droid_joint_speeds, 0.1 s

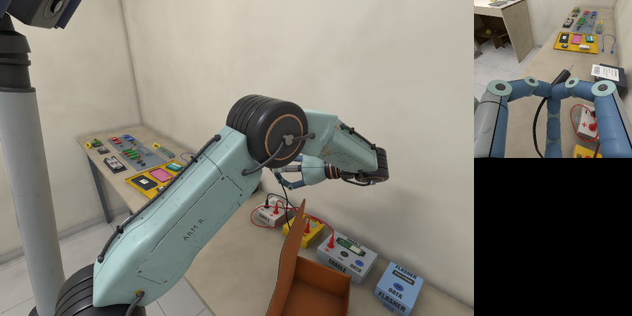R joints 14 34 77 57 109 -11, 470 86 293, -34 89 -31, 86 16 -49, 1, tips 0 -9 133, 5 3 130, -8 6 133. Torso joints 243. Base. Camera -26 -288 629, 61 67 -43, 74 -67 1

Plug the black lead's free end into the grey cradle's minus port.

[0.16, 0.08, -0.20, 0.28, -0.04, 0.73, 1.00, 0.000, 0.000, 0.000, 0.000, 0.000, 0.000, 0.000, 0.000, 0.000, 0.000, 0.000, 0.000, 0.00]
